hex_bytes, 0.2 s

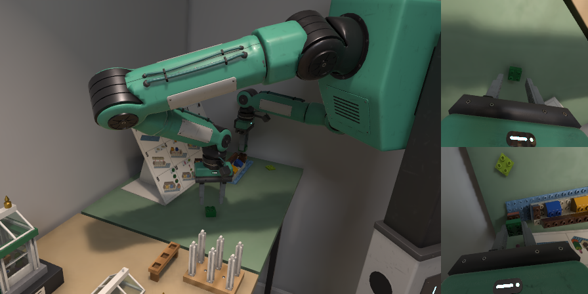R 136 534 1322, 1 100 -1, -38 0 -92, 31. L 12 554 907, 1 100 0, -98 1 -18, 50. Base. Camera 608, 3 38 92, 100 -7 0

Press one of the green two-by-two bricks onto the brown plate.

800800800800800800D008047FD7FD8008008008BD800800800
